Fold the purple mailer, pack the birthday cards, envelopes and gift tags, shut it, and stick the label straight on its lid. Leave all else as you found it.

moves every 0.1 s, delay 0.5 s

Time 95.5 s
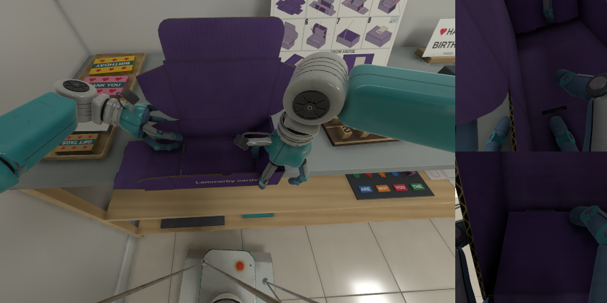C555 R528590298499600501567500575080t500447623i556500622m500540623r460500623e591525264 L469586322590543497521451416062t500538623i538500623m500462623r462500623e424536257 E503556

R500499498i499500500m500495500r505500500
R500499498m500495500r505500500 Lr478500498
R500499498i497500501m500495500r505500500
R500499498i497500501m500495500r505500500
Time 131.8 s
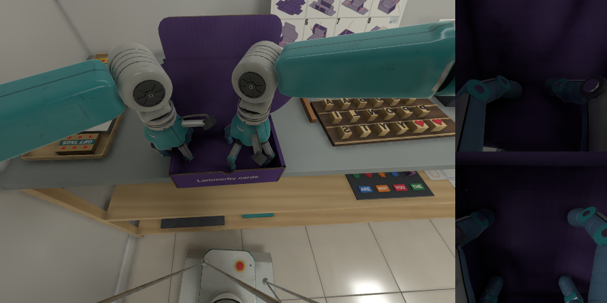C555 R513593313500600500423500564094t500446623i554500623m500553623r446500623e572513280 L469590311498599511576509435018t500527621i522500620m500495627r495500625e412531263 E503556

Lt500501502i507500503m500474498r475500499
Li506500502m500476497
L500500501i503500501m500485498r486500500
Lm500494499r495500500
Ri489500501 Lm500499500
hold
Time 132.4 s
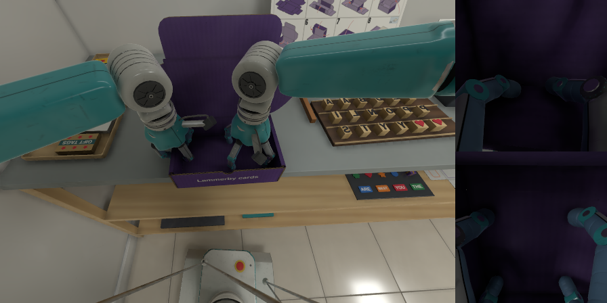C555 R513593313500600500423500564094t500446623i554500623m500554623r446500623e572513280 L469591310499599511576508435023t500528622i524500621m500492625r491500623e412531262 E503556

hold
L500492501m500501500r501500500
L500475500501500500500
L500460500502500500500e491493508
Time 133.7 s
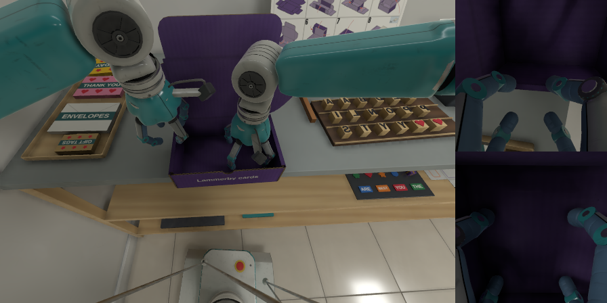C555 R513593313500600501423500564094t500446623i554500623m500554623r446500624e572513280 L469571310498599515576511436044t500529623i529500623m500471623r471500623e409527266 E503556

Le519518478
Le520516479
Rr510500500 Le514510486
hold
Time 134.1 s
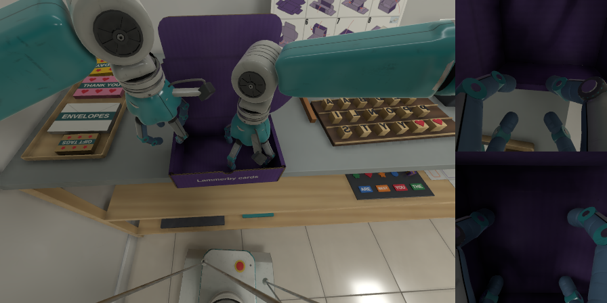C555 R513593312500600501423500564094t500446623i554500623m500554623r446500624e572513280 L469572310498599515576511436044t500529623i529500623m500471623r472500623e409528266 E503556

hold
hold
L494502496492500499500
L489505492486500498500
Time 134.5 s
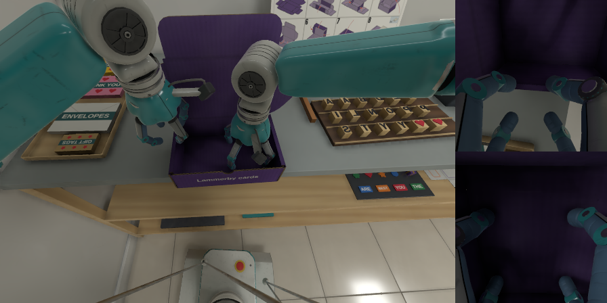C555 R513593313500600501423500564094t500446623i554500623m500554623r446500623e572513281 L469571310498599514576511436044t500529623i529500623m500471623r472500623e417535258 E503556

L491508494489500499500
L496511498
L500510500
Rm500499500 L500508501
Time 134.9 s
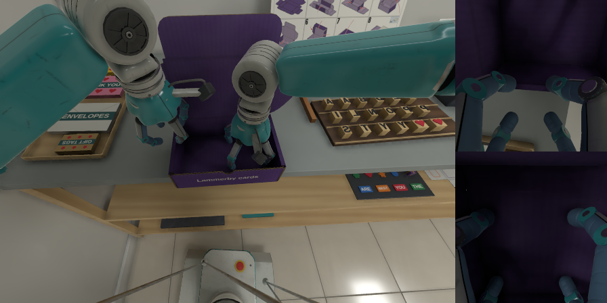C555 R513593313499600500423499564095t500446623i554500623m500554623r446500623e572513280 L469572310498599513576510436044t500529623i529500623m500471623r472500623e419536256 E503556

Rr511500501 L499509501
Rr511500502 L499511501
L499511501t500501501m500501500r501500500
L498508500t500497500i495500499m500507498r507500498
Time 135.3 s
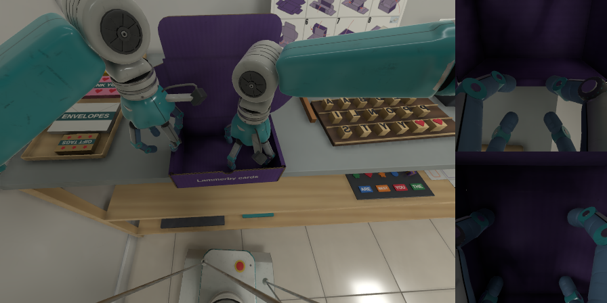C555 R513593313499600500423499564095t500446623i554500623m500554623r446500623e572513280 L466575307500600501576501435044t500529623i529500623m500471623r472500623e418536256 E503556

L497496500t500495499i490500497m500512496r511500496
L494483499500500500500t500493498i489500498m500512496r512500496
L478482500505500492500t500498499i498500500m500501499r501500499
L461490501511500483500t500513502i515500503m500484503r484500503
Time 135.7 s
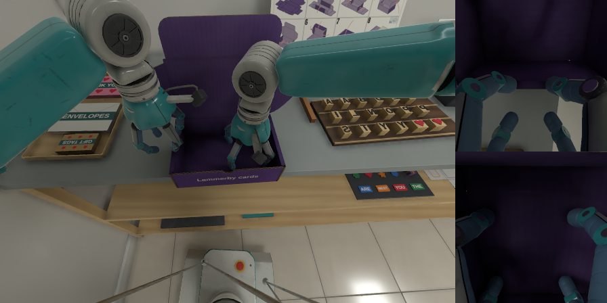C555 R513593313499600500423499564094t500446623i554500623m500553623r446500623e572513281 L467576308501600501576500435043t500528622i528500622m500471623r472500623e418536256 E503556

L454495504514500478500t500521502i525500503m500474504r474500504
L458496509514500477500t500518501i522500502m500477502r477500502
L468498520507501479500
Rr511500501 L476499529499502482500r494500500
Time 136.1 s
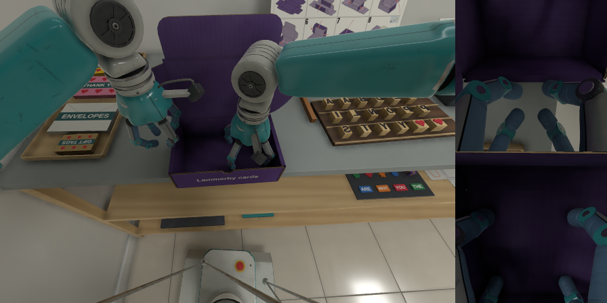C555 R512593312500600500423500564094t500446623i554500623m500553623r446500623e572513280 L465572308503600502576499435027t500523621i519500620m500482620r482500620e418536256 E503556

L486499531495503485500
Ri490500501 L498499526495502489500m500499500
L520496516497501495500
L535492504
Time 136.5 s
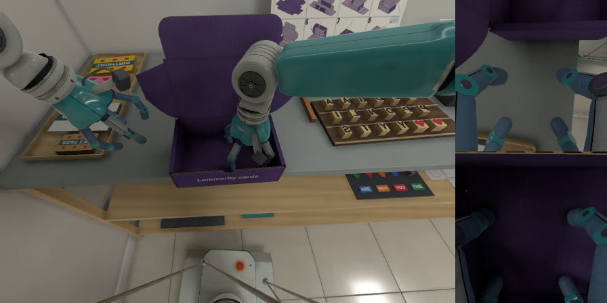C555 R513593313500600501423499564094t500446623i554500623m500553623r446500623e572513281 L448570310533592520574488434071t500543623i541500623m500459623r459500623e400537239 E503556

L527494486502499500500
L511500472505498501500
L509503468509497503500
L516503473512497505500
